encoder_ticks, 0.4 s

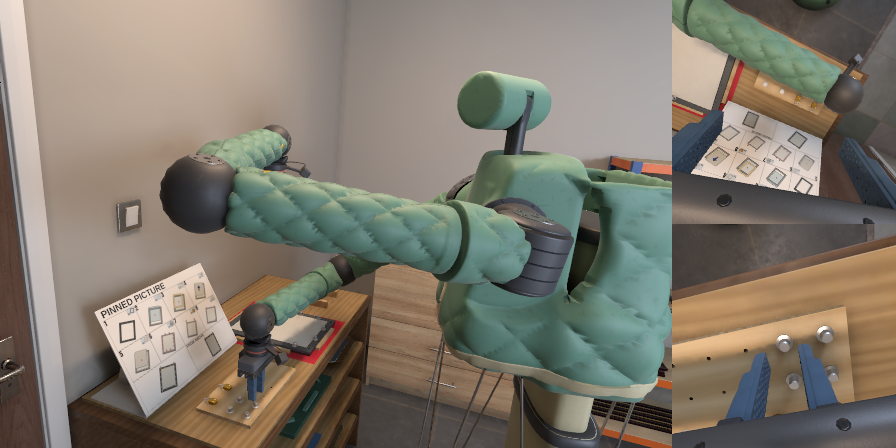R joints 49 25 -76 106 53 -94 87, 627 36 68, 0 0 -100, 20 98 0, 28. L joints 100 21 -85 110 -79 95 -90, 634 -96 511, 0 0 -100, 0 100 0, 110. Torso joints 857. Base. Camera 317 983 794, 13 -96 -25, -99 -15 6
2611,2333,1178,3257,2652,973,3034,28,3180,2286,1082,3298,1147,3128,1022,110,857,0,0,2048

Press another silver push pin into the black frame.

2602,2332,1173,3247,2642,985,3028,28,3180,2286,1082,3298,1147,3129,1022,110,857,0,0,2048
